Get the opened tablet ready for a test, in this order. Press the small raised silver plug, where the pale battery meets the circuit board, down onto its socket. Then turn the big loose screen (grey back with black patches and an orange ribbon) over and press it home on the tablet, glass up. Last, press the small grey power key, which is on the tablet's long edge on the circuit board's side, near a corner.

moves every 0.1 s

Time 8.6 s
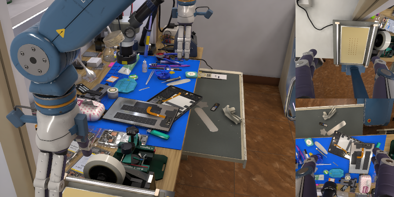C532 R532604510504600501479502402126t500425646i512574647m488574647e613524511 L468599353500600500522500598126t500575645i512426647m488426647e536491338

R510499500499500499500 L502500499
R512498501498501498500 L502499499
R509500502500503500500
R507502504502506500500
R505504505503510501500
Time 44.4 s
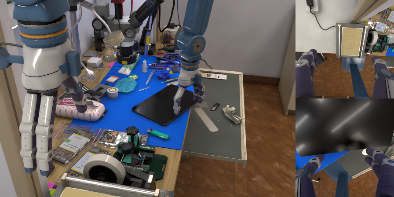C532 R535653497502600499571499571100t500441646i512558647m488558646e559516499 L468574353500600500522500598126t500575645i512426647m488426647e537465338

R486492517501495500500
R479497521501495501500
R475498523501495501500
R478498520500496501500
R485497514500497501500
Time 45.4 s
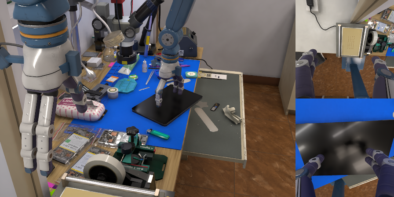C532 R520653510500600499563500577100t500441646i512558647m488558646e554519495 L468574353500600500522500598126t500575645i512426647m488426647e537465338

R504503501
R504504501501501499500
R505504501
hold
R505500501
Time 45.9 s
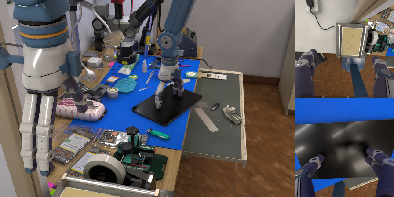C532 R519655510501600500564500577100t500441646i512558646m488558646e552522494 L468574353500600500522500598126t500575645i512426647m488426647e537465338

R505501501501498500500
R504501501501497500500
R505500501500497499500
R505500501500497499500
hold
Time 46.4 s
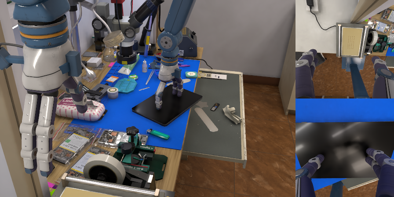C532 R519655510501600500561500579101t500441646i512559646m488558646e552522494 L468574353500600500522500598126t500575645i512426647m488426647e537465338

Ri500498501
Rm500500501
hold
hold
R505501501501499499500t500500499
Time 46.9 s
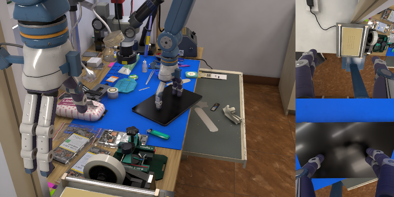C532 R519655510501600500561499580101t500441646i512559647m488558647e552522494 L468574353500600500522500598126t500575645i512426647m488426647e537465338

R505501501500498500500i500497500m500499500
R505501501500497500500
hold
R505500501500498500500
Rt500501501
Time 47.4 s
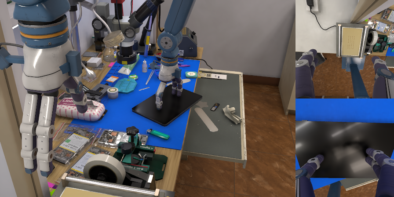C532 R519655510501600500558499582101t500440645i512558646m488558646e552522494 L468574353500600500522500598126t500575645i512426647m488426647e537465338

hold
hold
R505502501500499500500t500501501i500497501
R505505501500498500500
R504509501
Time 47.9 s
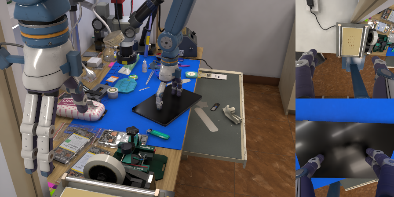C532 R519656510500600500557500582101t500441645i512558646m488559646e552522494 L468574353500600500522500598126t500575645i512426647m488426647e537465338

R505513501
R505517501
R505520502m500497501
R505521502t500499501
Rt500498501i500494502m500495502
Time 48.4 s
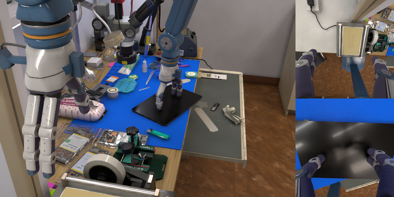C532 R519656509499600500557500582101t500443645i512561646m488561645e551524493 L469573352500600501522500598126t500575645i512426647m488426647e536465338

Ri500493502
R506521504t500497501i500492502m500493502
Rt500496501m500493503
Ri500491503m500492503
Rt500496501i500491503m500492503
R506517503i500490503m500492503
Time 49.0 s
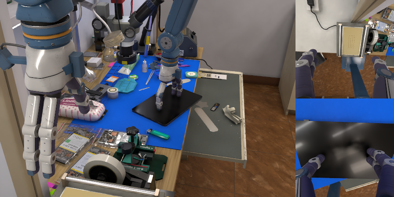C532 R519656510499600500557500582101t500442645i512560646m488561646e551524493 L469573352500600501522500598126t500575645i512426647m488426647e536465338

R506512503t500496501m500491503
R506503503500500498500t500500501i500495501m500495501
R504495501500504499500t500505501i500494501m500494501 L498500504
R499491498501516500500t500511500i500492500m500492500
R494488496501529500500t500512500i500493500m500493500
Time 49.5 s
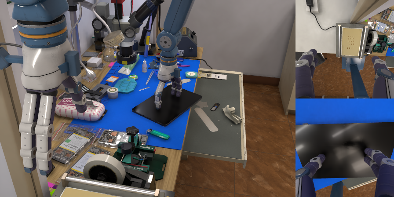C532 R518655510501600500565499576092t500445647i512554648m488554648e552521493 L467574354500600500522500598126t500575645i512426647m488426647e537466338

R490489493501540500500t500495499i500504499m500504499
R487493492501546501500t500491499
R486497492501547501500
R486498492500546501500
R489497493500536501500
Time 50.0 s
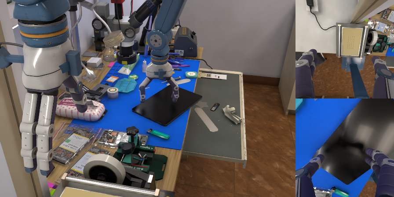C532 R509652506500600500600500504099t500441646i512557647m488557647e547520488 L468574353500600500522500598126t500575645i512426647m488426647e537465338

R493497494500525501500
R499497497500513500500
hold
hold
hold
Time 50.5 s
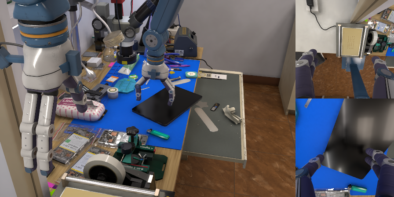C532 R507652504499600500598501481100t500441646i512558647m488558647e545520486 L468574353500600500522500598126t500575645i512426647m488426647e537465338

hold
hold
R503499500
hold
R503499501
